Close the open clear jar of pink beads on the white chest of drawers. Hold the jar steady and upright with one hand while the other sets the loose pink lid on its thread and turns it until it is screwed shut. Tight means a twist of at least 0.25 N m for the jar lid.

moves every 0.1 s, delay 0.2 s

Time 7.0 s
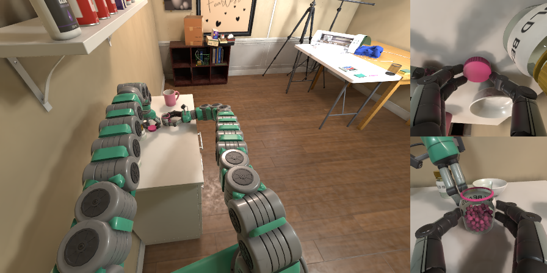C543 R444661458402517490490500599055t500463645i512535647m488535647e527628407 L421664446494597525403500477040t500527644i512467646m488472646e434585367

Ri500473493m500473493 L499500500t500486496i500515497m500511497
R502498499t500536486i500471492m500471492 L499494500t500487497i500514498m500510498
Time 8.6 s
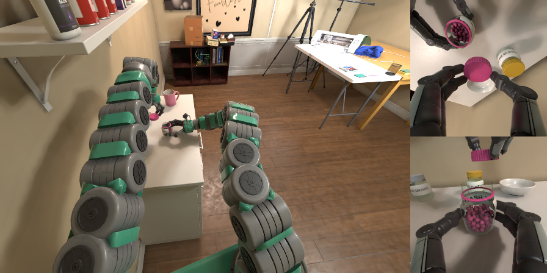C543 R449659430402517491491501600051t500466645i512534646m488535646e534602395 L434634434482596521426501433042t500529645i512468647m488472647e451561356

R500503493 L521507487500481500500
R500503496 L517509489500483500500
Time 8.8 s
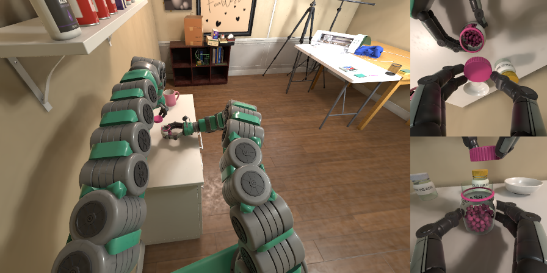C543 R449660427402517491490500600051t500466645i512534646m488535646e534601394 L440636430480596518436501423042t500529645i512468647m488472647e455560355

L513508491500485500500
R500500500 L509507494500487500500
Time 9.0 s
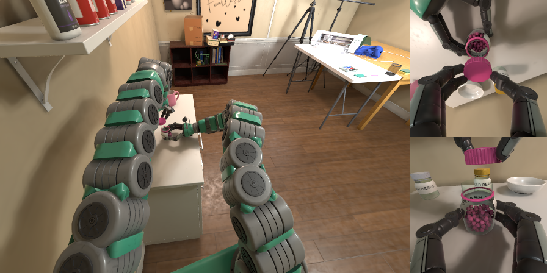C543 R449660426402517490490500600051t500466645i512534646m488535646e534601394 L443638428477596516446501416042t500529645i512468647m488472647e459560354

L506505496500490500500
L503504498
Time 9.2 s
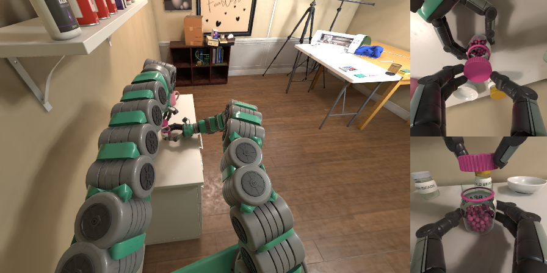C543 R449661426402517490490500599051t500466645i512534646m488535646e534602394 L445639426476596514455502411042t500529645i512468647m488472647e461561354

hold
hold
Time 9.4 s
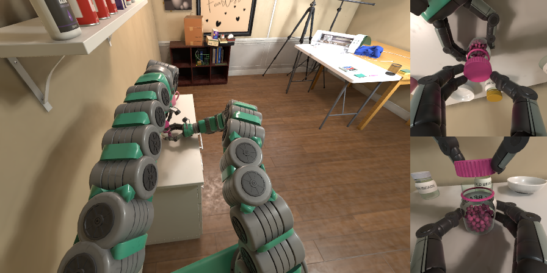C543 R449661426402517490490501599051t500466645i512534646m488535646e534601394 L446640426475596513459502409042t500529645i512468647m488472647e462562354

hold
L501502500
L501504500499500499500
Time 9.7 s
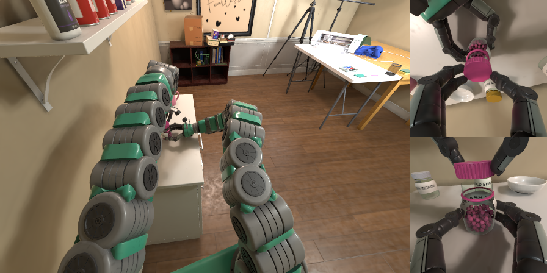C543 R449661426402517490490501599051t500466645i512534646m488535646e534601394 L446640426475596513459502409042t500529645i512468647m488472647e462562355

L501505500
L500506500
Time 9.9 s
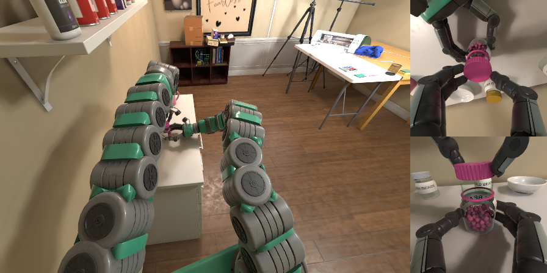C543 R449661426402517490490501599051t500466645i512534646m488535646e534601394 L446641426476596512459501409042t500529645i512468647m488472647e462563355

L501506500
L500506500
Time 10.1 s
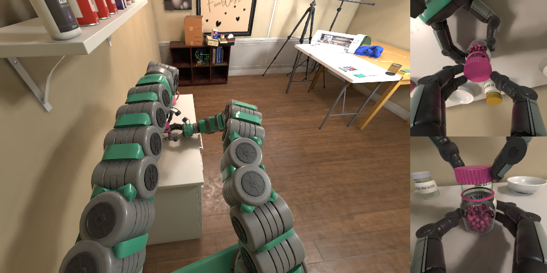C543 R449661426402517490490501599051t500466645i512534646m488535646e534601394 L446642426476596512459501409042t500529645i512468647m488472647e462563355

L500505500
L500505500
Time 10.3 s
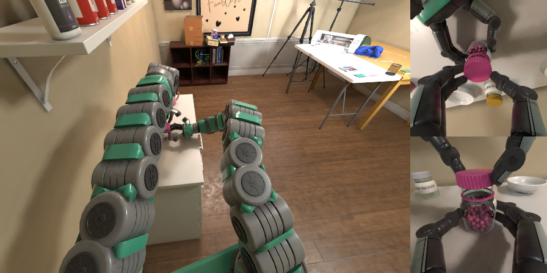C543 R449661426402517490490501599051t500466645i512534646m488535646e534601394 L447643426476596512459501409042t500529645i512468647m488472647e462564355

L500506500
L500506500
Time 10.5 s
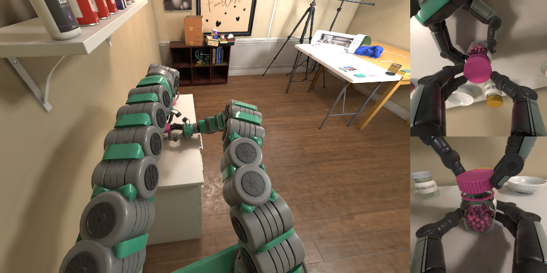C543 R449661426402517490490501599051t500466645i512534646m488535646e534601394 L446644426476596512459501409042t500529645i512468647m488472647e462564355

L500504500
hold
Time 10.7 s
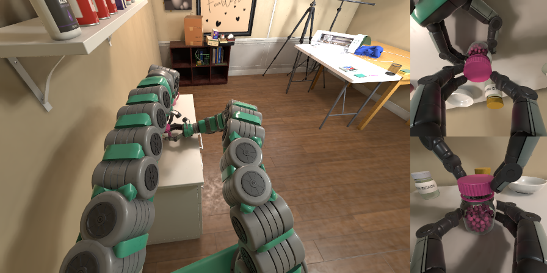C543 R449661426402517490490500599051t500466645i512534646m488535646e534602394 L446645426476596512459501409042t500529645i512468647m488472647e462565356

L500503500
hold
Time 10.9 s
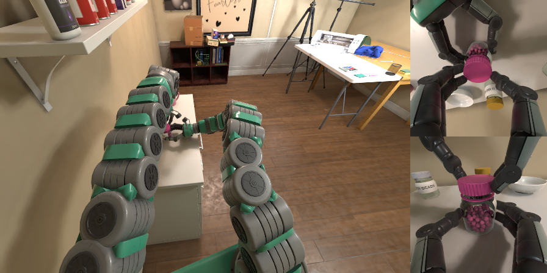C543 R449661426402517490490500599051t500466645i512534646m488535646e534602394 L446645426476596512459501409042t500529645i512468647m488472647e462565356

hold
hold
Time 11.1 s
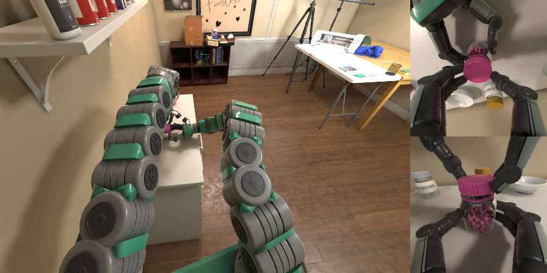C543 R449661426402517490490500599051t500466645i512534646m488535646e534602394 L446645426476596512459501409042t500529645i512468647m488472647e462565356

L501503500500499500500t500495499i500506499m500503500
L501503500501498500500t500501500i500500501m500499500
Li500499500
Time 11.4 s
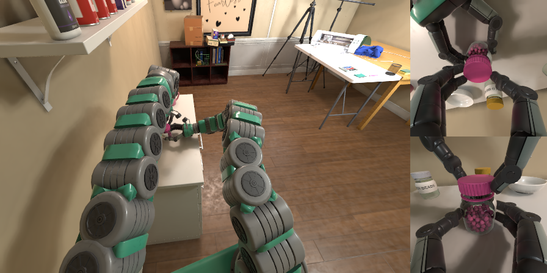C543 R449661426402517490490500599051t500466645i512534646m488535646e534602394 L446645426476596512459501409042t500529645i512468647m488472647e462565356

L500503500500497499500t500501500i500498500m500498500
L500501501502489497500t500502500i500498500m500498500
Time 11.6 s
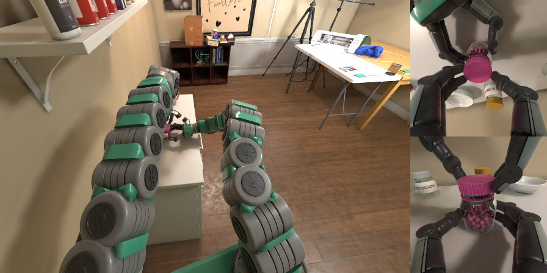C543 R449661426402517490490500599051t500466645i512534646m488535646e534602394 L446645426476596513460502408044t500530645i512467647m488471647e462564355

L500500501503480495500t500503500i500497500m500497500
L501500500505469493500t500509500i500493500m500491500e504513503
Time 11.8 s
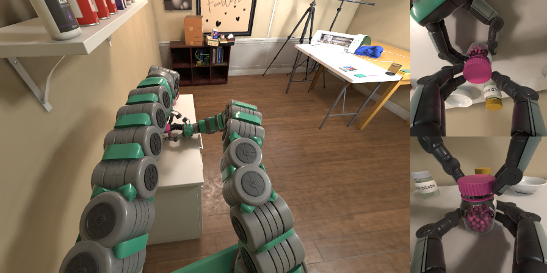C543 R449661426402517490490500599051t500466645i512534646m488535646e534602394 L446646426477596512463503407046t500531645i512466647m488469647e462565356

L501499500506461491500t500509501i500495500m500492500e506519503
L501498501506456491500t500506501i500498500e507524504
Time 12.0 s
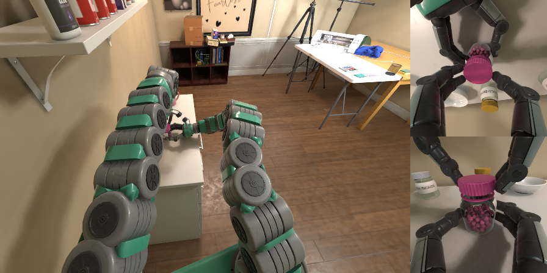C543 R449661426402517490490500599051t500466645i512534646m488535646e534601394 L446646426479597510480506402050t500533645i512464647m488468647e462568357

L499499500505455492500t500502500e499515506
L501500501504455492500e490501506
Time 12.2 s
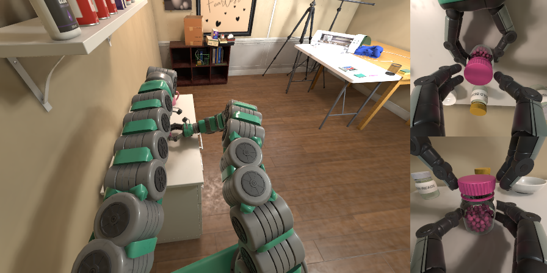C543 R449661426402517490490501599051t500466645i512534646m488535646e534601394 L447645426483598509511511401061t500539645i512461647m488462647e463573357

L500499501503455492500e485496506
L500500501502455492500e484497507
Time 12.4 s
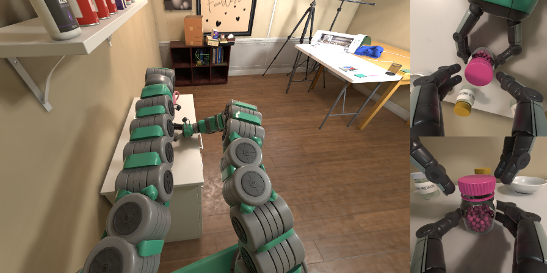C543 R449660426402517490490501599051t500466645i512534646m488535646e534601394 L447645426486599507543513411062t500540646i512461647m488461647e462573359

L500500501502454492500e484499506
L501501500501454493500e484499506
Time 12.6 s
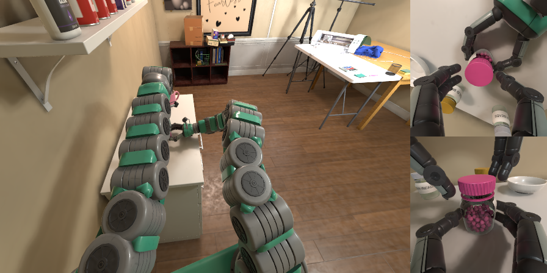C543 R449661426402517490490501600051t500466645i512534646m488535646e535601394 L447645426489599505570511430062t500540645i512461647m488461647e459573360

L500501500500454493500e484500506
L500502500499455494500e485502506
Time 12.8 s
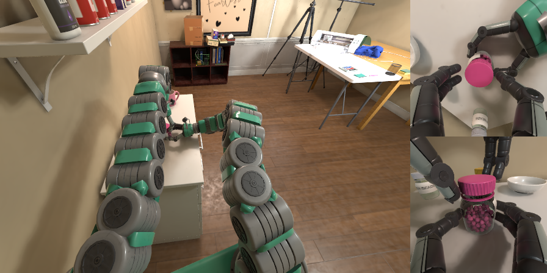C543 R449661426402517490490501599051t500466645i512534646m488535646e534601394 L448645426493600504590507457062t500540645i512461647m488461647e456573361

L500501500499454495500e487501505
L500502500499454497500e492500503
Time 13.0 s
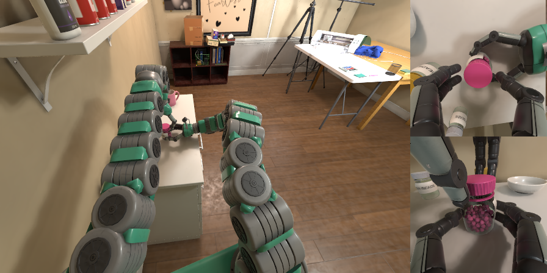C543 R449661426402517490490501599051t500466645i512534646m488535646e534601394 L447646426497600502599503489062t500540645i512461647m488461647e453573362

L500502500500456499500t500497500i500503500m500503500e495499501
L501502500500464500500t500495500i500505500m500505500e499501501
